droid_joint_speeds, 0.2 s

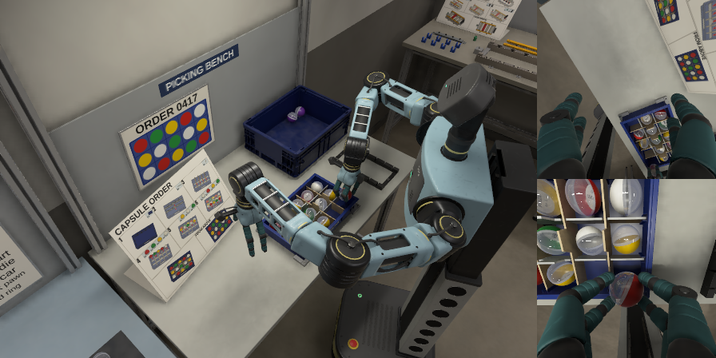R joints 84 48 -102 136 -105 81 25, 308 -121 91, 0 0 -100, -43 -90 -1, 29, tips 19 -23 131, 19 23 131, -19 22 131, -19 -23 131. L joints 107 43 -101 78 -78 93 -16, 550 255 250, 0 0 -100, 64 -77 0, 112, tips 19 66 131, 19 -66 131, -19 -66 131, -19 66 131. Torso joints 760. Base. Camera 311 874 1160, 19 -66 -72, -96 -28 0

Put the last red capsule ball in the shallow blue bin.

[-0.11, -0.03, -0.11, -0.08, -0.18, -0.07, -0.03, 0.87, 0.000, 0.000, 0.000, 0.000, 0.000, 0.000, 0.000, 0.000, 0.000, 0.000, 0.000, 0.000, 0.00, 0.00, 0.00, 0.00, 0.00, 0.00, 0.00, 0.00, 0.000, 0.000, 0.000, 0.000, 0.000, 0.000, 0.000, 0.000, 0.000, 0.000, 0.000, 0.000, 0.000, 0.000, 0.000, 0.00]
